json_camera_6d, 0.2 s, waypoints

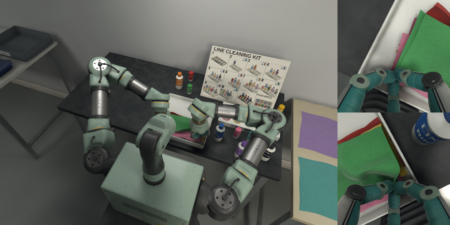R 154 110 1074, 12 53 84, 17 82 -54, 1, tips 0 -8 145, 5 5 144, -9 6 144. L -37 67 1122, 0 49 87, 78 -54 31, 0, tips 0 8 144, 2 -3 143, -9 -6 144. Base. Camera 946, 0 -65 -76
{"right": {"position": [0.154, 0.110, 1.074], "rotation": [0.978, -0.209, -0.013, 0.169, 0.824, -0.540], "gripper": 0.001, "thumb": [0.000, -0.008, 0.145], "index": [0.005, 0.005, 0.144], "middle": [-0.009, 0.006, 0.144]}, "left": {"position": [-0.037, 0.067, 1.122], "rotation": [-0.626, -0.682, 0.379, 0.780, -0.545, 0.308], "gripper": 0.000, "thumb": [0.000, 0.008, 0.144], "index": [0.002, -0.003, 0.143], "middle": [-0.009, -0.006, 0.144]}, "base": [0.000, 0.000, 0.000]}

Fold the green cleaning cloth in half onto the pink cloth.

{"right": {"position": [0.153, 0.111, 1.074], "rotation": [0.978, -0.209, -0.012, 0.169, 0.824, -0.542], "gripper": 0.000, "thumb": [0.000, 0.004, 0.139], "index": [-0.009, -0.005, 0.134], "middle": [0.003, -0.002, 0.137]}, "left": {"position": [-0.038, 0.068, 1.122], "rotation": [-0.627, -0.680, 0.382, 0.779, -0.545, 0.310], "gripper": 0.000, "thumb": [0.000, -0.003, 0.138], "index": [-0.009, 0.005, 0.134], "middle": [0.004, 0.002, 0.135]}, "base": [0.000, 0.000, 0.000]}
